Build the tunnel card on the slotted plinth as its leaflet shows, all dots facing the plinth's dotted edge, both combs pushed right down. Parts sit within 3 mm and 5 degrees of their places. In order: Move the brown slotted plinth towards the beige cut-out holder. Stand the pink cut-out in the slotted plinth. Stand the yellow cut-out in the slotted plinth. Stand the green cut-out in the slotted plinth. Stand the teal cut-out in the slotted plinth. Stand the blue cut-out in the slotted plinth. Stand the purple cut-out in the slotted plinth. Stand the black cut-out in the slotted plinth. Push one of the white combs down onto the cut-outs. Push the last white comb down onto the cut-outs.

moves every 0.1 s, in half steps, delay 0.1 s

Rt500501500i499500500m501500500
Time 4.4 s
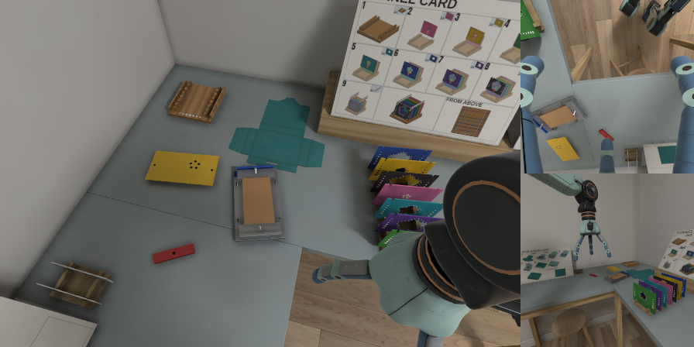C556 R541599266500600499422500438142t500418647i571541647m429541647e561522183

R498500506500508500500t500512500i490494500m510494500
R495500516498522499500
R492502529500536497500t500511499i491495499m509495499
R487506538500548497500t500507499i491495499m509495499
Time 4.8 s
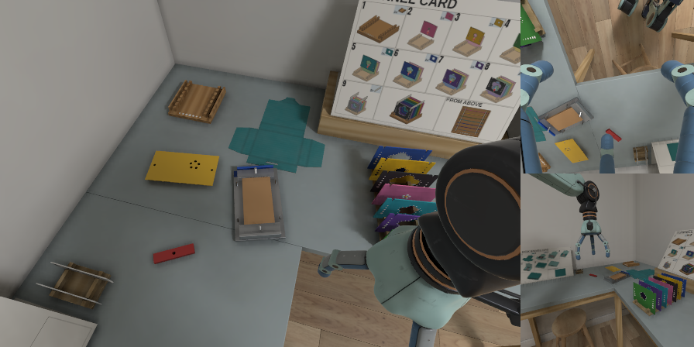C556 R540599270501600499411501455122t500431647i560534647m440534647e560522187

R488508541497556498500t500506500i490495500m510495500
R487508542497558498500t500505500i490494500m510494500
R488508543498556499500t500506500i489494500m511494500
R487508542498554499500t500507500i490494500m510494500
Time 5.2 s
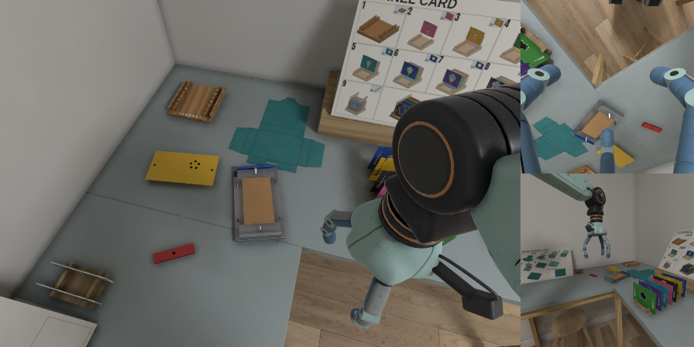C556 R537600280502600495400502496098t500439646i547527647m453527647e558525198

R487510542497556498500t500508500i490494500m510494500
R488512543496556499500t500508500i490494500m510494500
R490514542497556500500t500509500i490494500m510494500
R488514543497556500500t500509500i490494500m510494500
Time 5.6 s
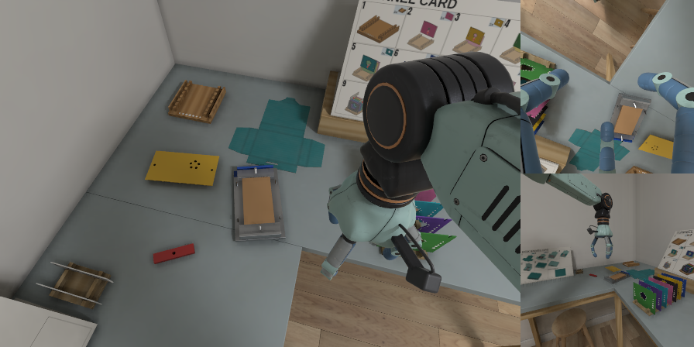C556 R535603289501600492408504538073t500449647i536521647m464521647e555529209

R487514542497556500500t500510500i491495500m509495500
R487514542497556500500t500512500i496497500m504497500
R490516542497556500500t500512500i496498500m504498500
R490516542496556502500t500502500
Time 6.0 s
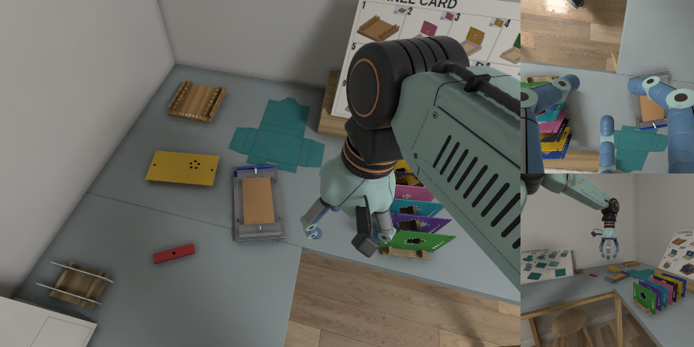C556 R532606297497599490428505569056t500461647i530517647m470517647e553534220

R488516541496556502500t500507498i487492496m513492496
R488518541498556503500t500505500i499500500m501500500
R488518543498556503500t500511498i490494496m510494496
R490518542498556503500t500502501i506503502m494503502
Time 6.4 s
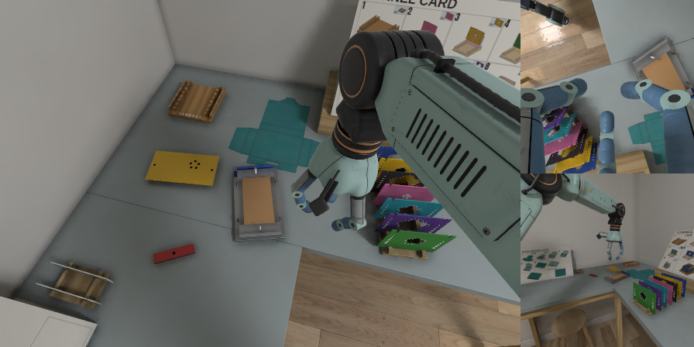C556 R529609306491599489464507593041t500468646i523514645m477514645e552539229

R488520541498556503500t500499501
R488520541499556504500i507504502m493504502
R488520541499556504500
R488520541499556504500
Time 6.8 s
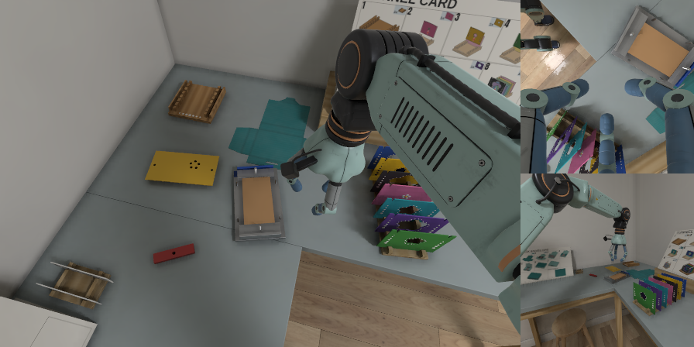C556 R526614315485599492505509599048t500468647i528516647m472516647e552545235

R490522542499556504500
R490522542499554504500
R488522541501556506500
R488524541502556504500
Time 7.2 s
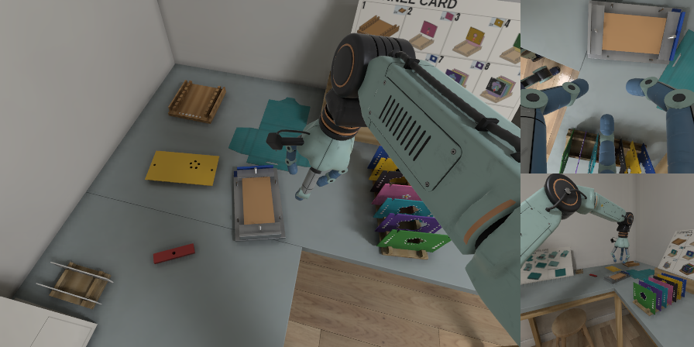C556 R524619325480598498545511588049t500468647i528516646m472516646e552549241

R488524541502558504500
R488524541501556506500
R488524541502556504500
R487526542502556504500
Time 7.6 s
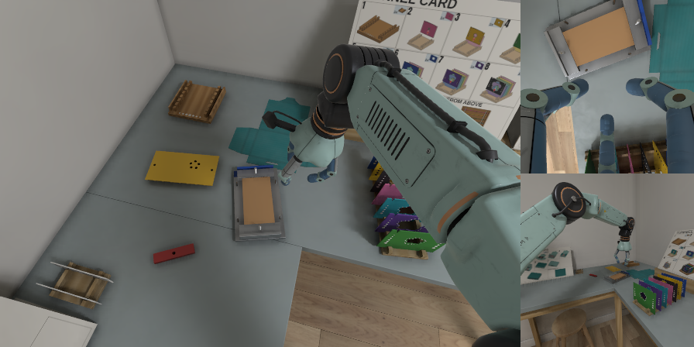C556 R521624334479598508578512561049t500468647i528516646m472516646e551554244

R486524539504556505500
R486524539504556505500
R486526539503556502500
R487528542503556502500
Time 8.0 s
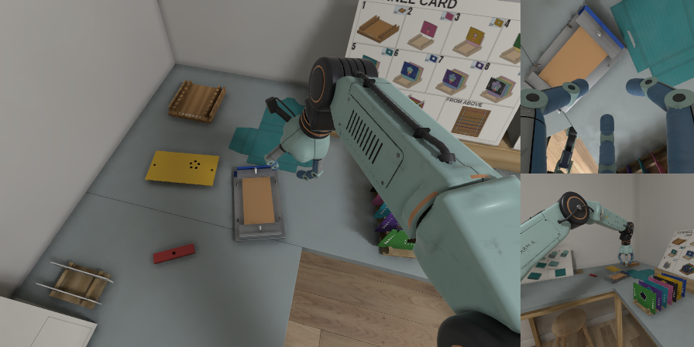C556 R518630343482597518596513523049t500468647i528516646m472516646e548559248

R485528541505556504500
R486528539505556504500
R486528539506556502500
R485528541504556501500
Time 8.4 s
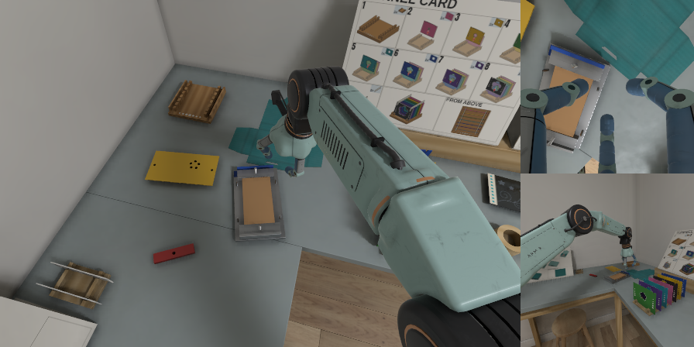C556 R515636353492596527596515477049t500468647i528516646m472516646e545567252

R487524535504548501500
R491520526504536501500
R495512514502520501500
R498504506502508501500
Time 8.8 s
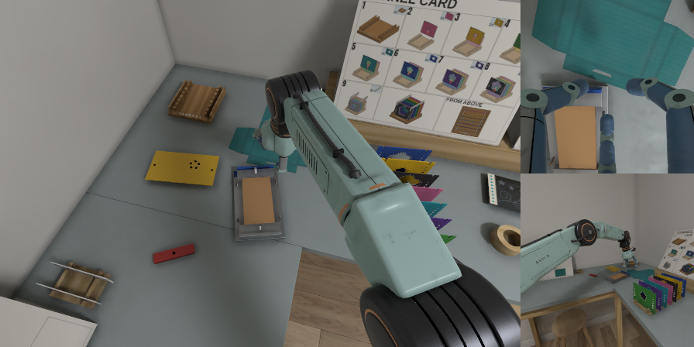C556 R514640358498595530588516456049t500468647i528516646m472516646e542577257

R499500502
hold
hold
B502498501
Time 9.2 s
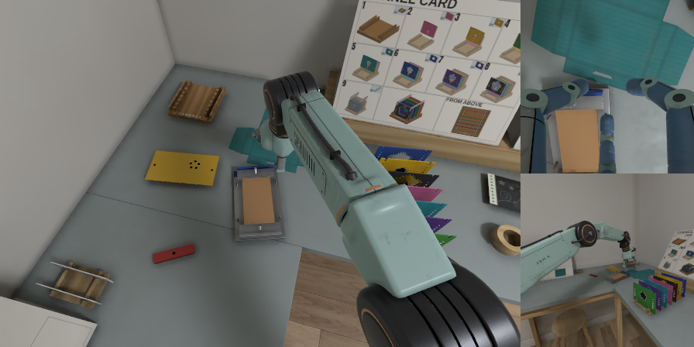C556 R513640358498595530588516456049t500468647i528516646m472516646e542576257

B507494505
B514488510
B522483515
B529478519
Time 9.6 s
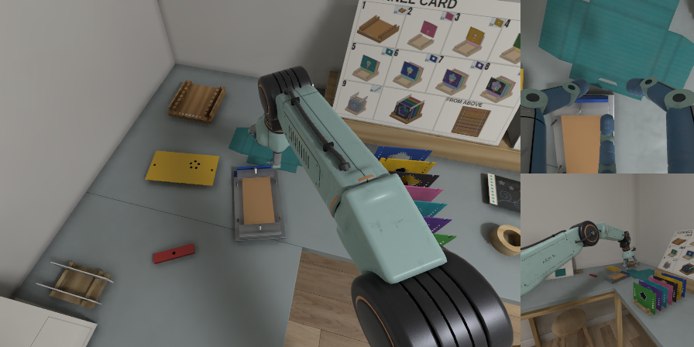C556 R509640364497595531589517458049t500468647i528516646m472516646e540576263

B534473523
B538469526
B541468528
B543466530
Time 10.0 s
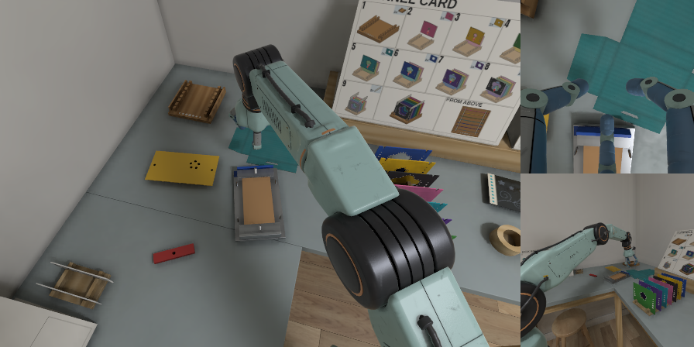C556 R495640380494595530592517465049t500468647i528516646m472516646e533576282

B543466530
B542467529
B541468527
B538470526
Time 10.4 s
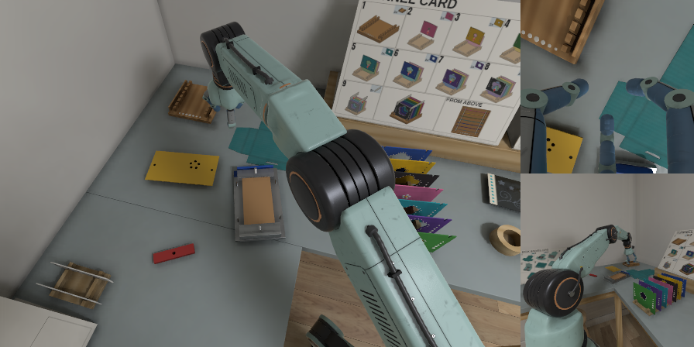C556 R477640397492595530595516474049t500468647i528516646m472516646e524576302

B533474523
B527478519
B521483515
B514489510
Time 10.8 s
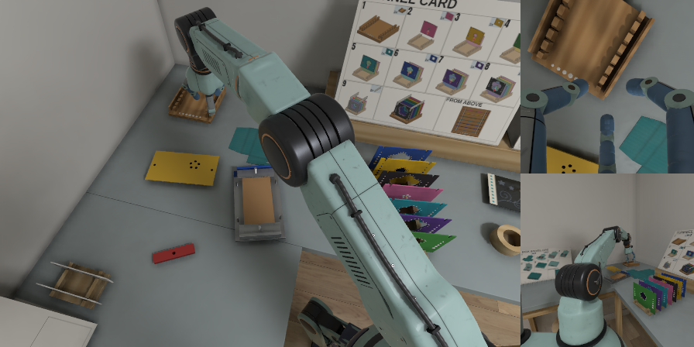C556 R464640407490595529596516479049t500468647i528516646m472516646e516576316

B507494505
hold
hold
hold
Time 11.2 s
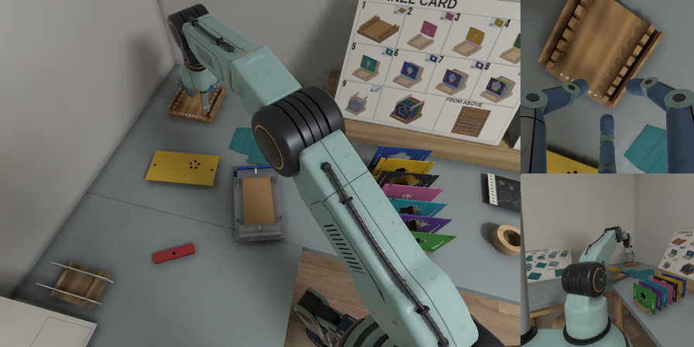C556 R462640408490595529597516480049t500468647i528516646m472516646e515576317

hold
hold
hold
R508504506498500499500
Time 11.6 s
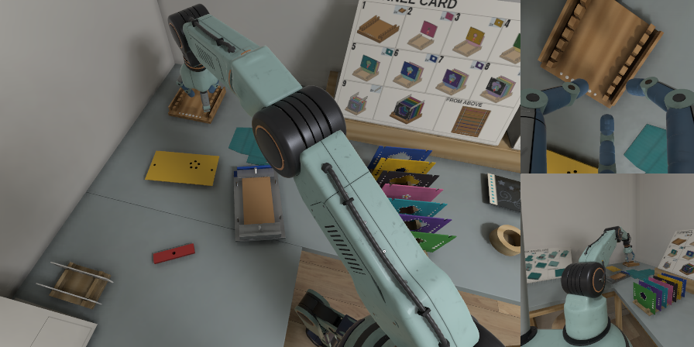C556 R462640408490595529597516480049t500468647i528516646m472516646e515576317

R516510512496502499500
R523516516496502499500
R524520518496502499500
R521526512
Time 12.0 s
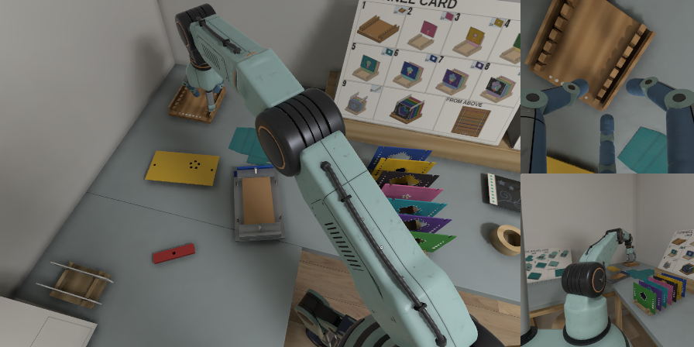C556 R467644412491596526596515478049t500468647i528516646m472516646e517581321

R513532509
R505534504
R502534501
R500530500
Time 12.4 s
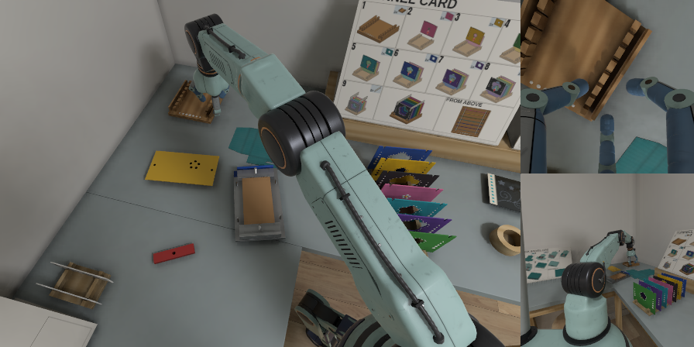C556 R468650413491596526596515478049t500468647i528516646m472516646e517582322

R498524499
R498514499
R500508500
hold
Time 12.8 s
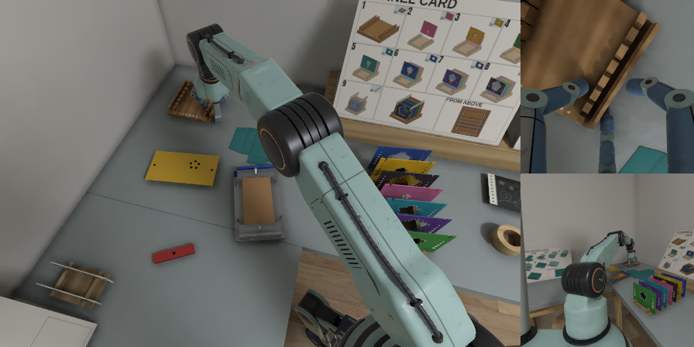C556 R468654412491596526596515478049t500468647i528516646m472516646e517583322

R500500500498500499500
hold
R500500500
Rt500505500i496498500m504498500
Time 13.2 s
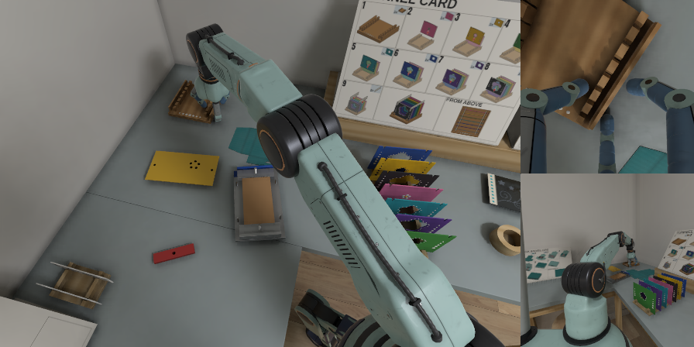C556 R468654412491596525597514478049t500468647i528516646m472516646e517584322

R500502500
R499502502t500505500i496498500m504498500
Rt500505500i496498500m504498500
Rt500505500i496498500m504498500
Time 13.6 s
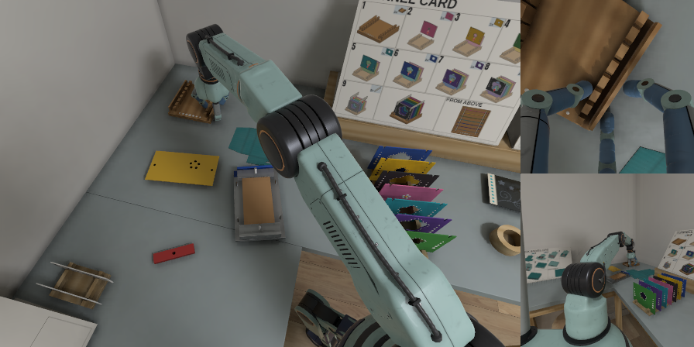C556 R468654413491596525597514478039t500473647i524514646m476514646e517584322

Rt500505500i496498500m504498500
Rt500500499i496498500m504498500
Ri496497500m504498500
Ri496497500m504497500
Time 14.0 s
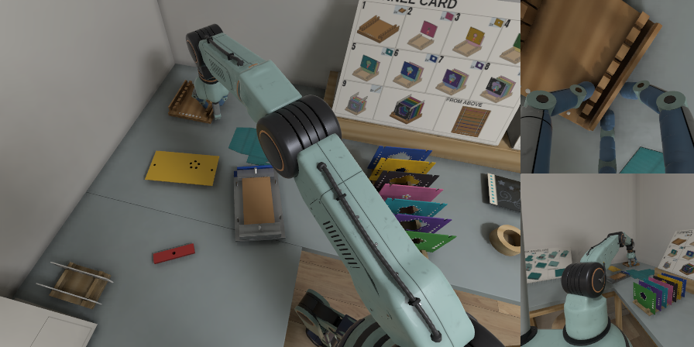C556 R468654413491596525597514478032t500474647i520512647m480512647e517585322

R500498500i496497500m504497500
R500494500i495497500m504497500
R498488499t500500501i495497500m505497500
R498484499i495496499m500499499
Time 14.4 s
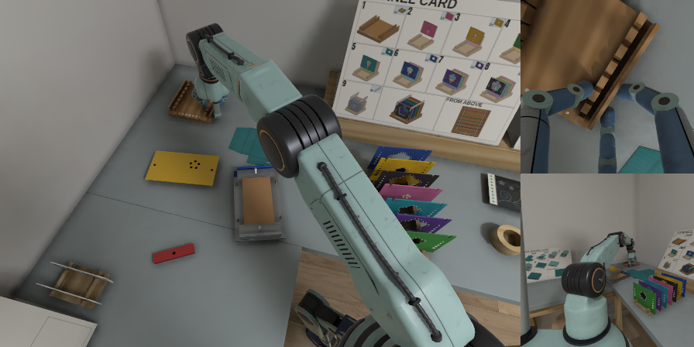C556 R468653413491596525597514478026t500472647i515510647m485510647e517584322

R500482500i495496499
R500482500t500501499i495496499
R500488500i496496500m499500500
R500492500i496497500
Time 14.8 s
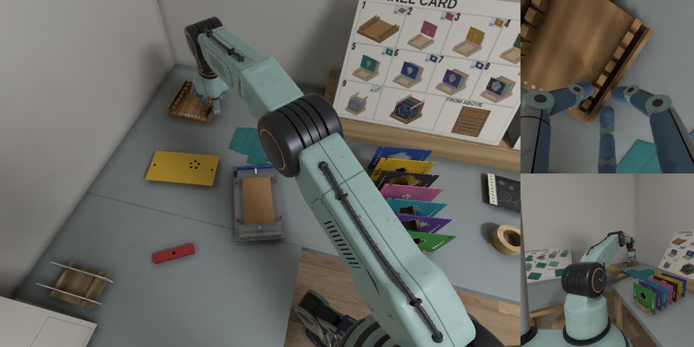C556 R468650413491596525597514478022t500474647i510506647m483509646e517583322

Ri496497500
Ri495497500
Ri495497500
Rt500509497i490494493m511494495
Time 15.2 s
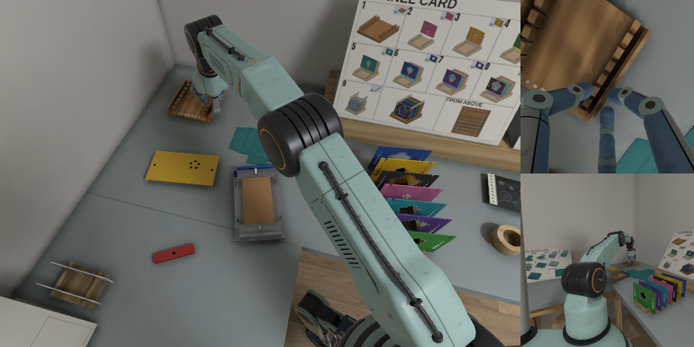C556 R468649413491596525597514478018t500474646i505503647m483509646e517583322

Rt500505500i498499499m504498500
hold
Rt500501502i503502503m500500502
Rt500504501m503499501
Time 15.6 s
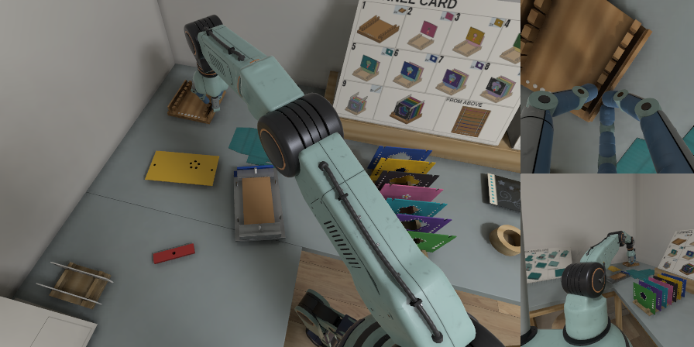C556 R468649413491596525597514478010t500479647i503502646m488507646e517583322

Rt500505500m504498500
Rt500506500m504498500
Rt500506500m504497500
Rt500505500m504497500
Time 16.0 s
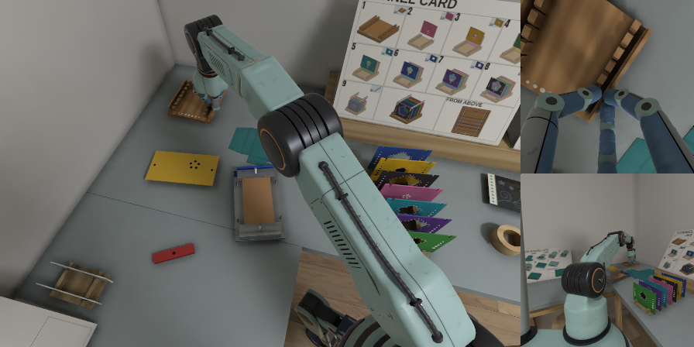C556 R468649413491596525597514478004t500486647i504502647m491506647e517583322

Rt500506500m505497500
Rt500495500i511508500m493504499
Rt500482500i521513500m482511499
Rt500480500i521513500m481511499
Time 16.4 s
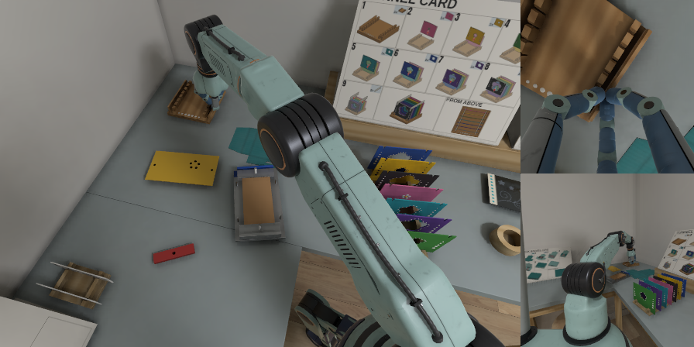C556 R468649413491596525597514478015t500482647i512507647m487507646e517583322

Rm485509500
hold
hold
hold
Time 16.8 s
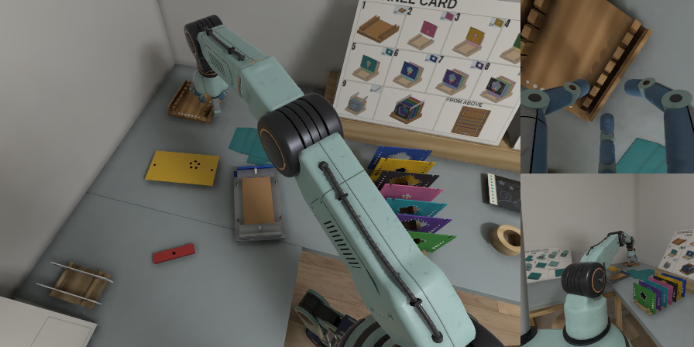C556 R468649413491596525597514478048t500468647i527516647m472516647e517583322

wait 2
R497504500495502504500
R496510499492504504500
R497518498
R498520499
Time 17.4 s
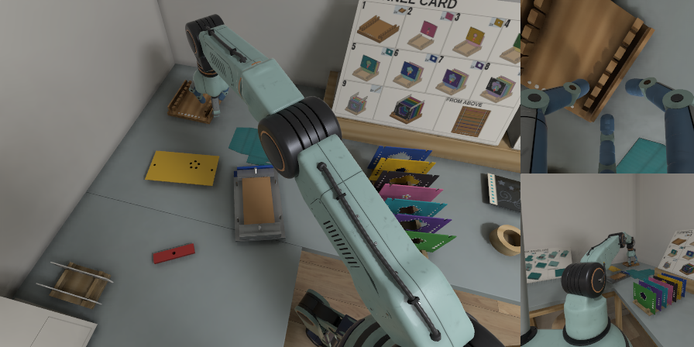C556 R467651412490597522596515476048t500468647i527516647m472516647e517587324

R500516500
R500514500
R500510500
R500506500
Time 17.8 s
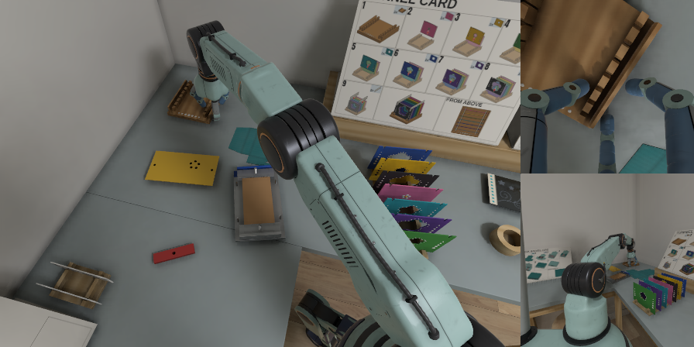C556 R467654412490597522596515476048t500468647i527516647m472516647e517588324

hold
hold
Rt500504499i497498499m502499500
Rt500506499i495497499m504498500
Rt500506500i495497500
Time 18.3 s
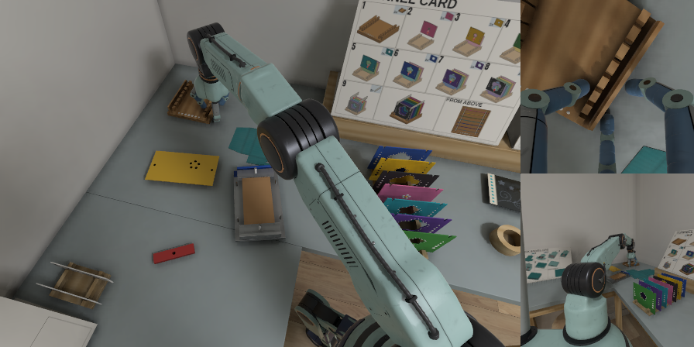C556 R467655412490597522596515476043t500471647i525515646m474515647e517588324

Rt500505500i496498500m504498500
Rt500505500i496498500m504497500
Rt500506500i496497500m504497500
Rt500501500i496497500m504497500
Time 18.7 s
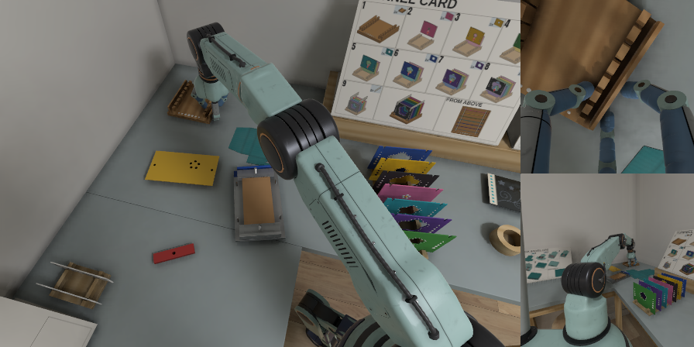C556 R467654412490597522596515476034t500475647i521512647m478513647e517587324

Ri496497500m504498500
Rt500500499i495497500m505497500
Ri495497500m505497500
Ri495496499m505497499
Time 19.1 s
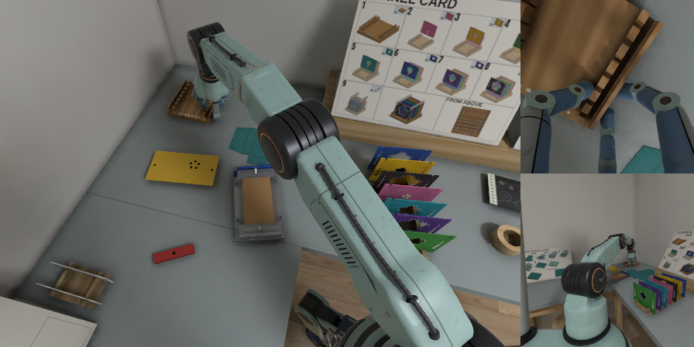C556 R467654412490597522596515476029t500474647i517511648m482511647e517587324

Ri494496499m505496499
Ri494495499m505496499
hold
Ri494495499m505496500
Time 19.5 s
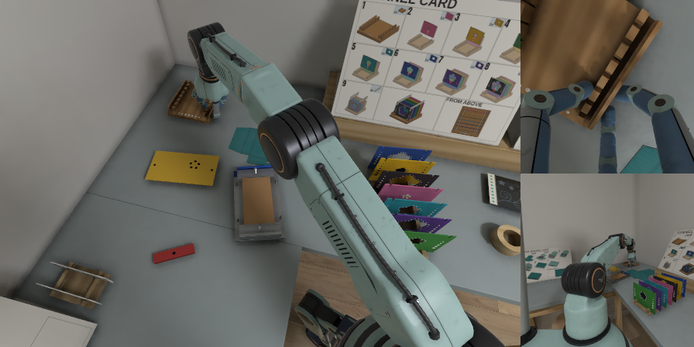C556 R467654412490597522596515476024t500473647i513510648m486510647e517587324

Ri494494499
R497498500i494494498m505495499
Ri493494498m506494498
R500496500m503497498
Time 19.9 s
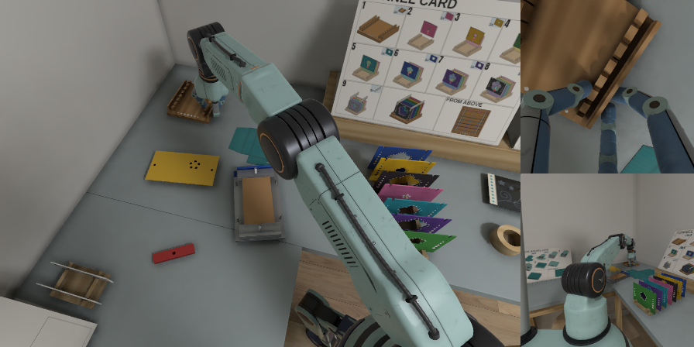C556 R467654412490597522596515476019t500472648i509508648m490508648e517588324

R501494498t500512496i489491493m510493494
Rt500520492i483487487m517488488
Rt500525488i480484482m521486484
Ri479484482m521486484
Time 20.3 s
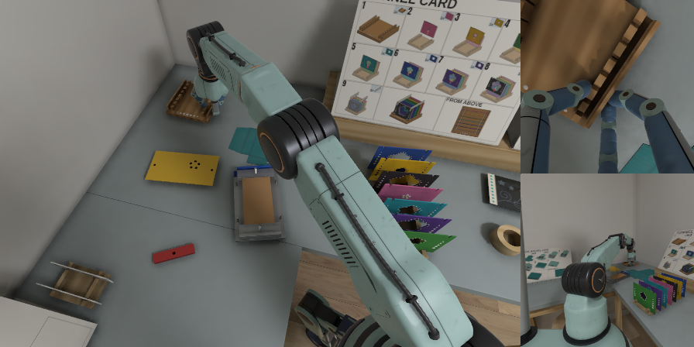C556 R467654412490597522596515476014t500472647i505506646m493506646e517587323

Rt500523490
hold
R501498496
R505498486
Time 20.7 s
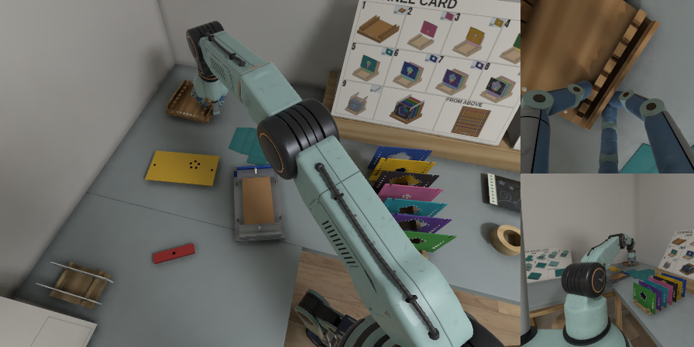C556 R467654412491597522596515476014t500473647i504507646m494507645e517586323

R511498471
R518500454
R521500444
R521502444
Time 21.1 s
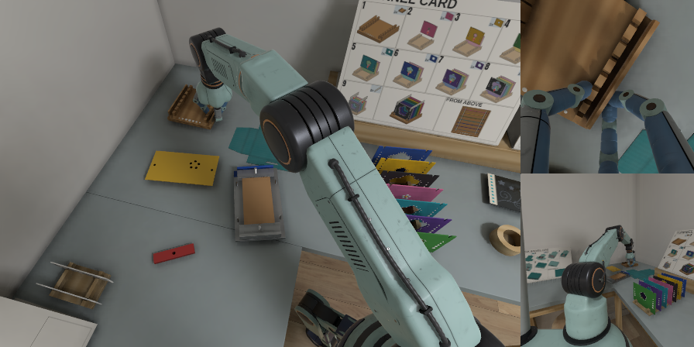C556 R471654401490597522596515476014t500473647i504507646m494507645e519571316

R518502454
R512500469
R506500485
R504500495499500502500
